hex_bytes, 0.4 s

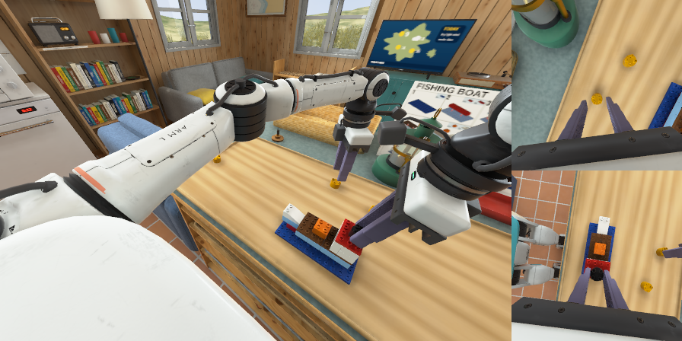R 207 308 172, -15 98 12, 61 0 79, 30. L 271 361 412, 8 100 -1, -13 0 -99, 45. Base. Camera 432, 0 65 76, 100 0 0

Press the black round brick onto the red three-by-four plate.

7F98057FE80F7F9805AB7800800800800800800A50800800800
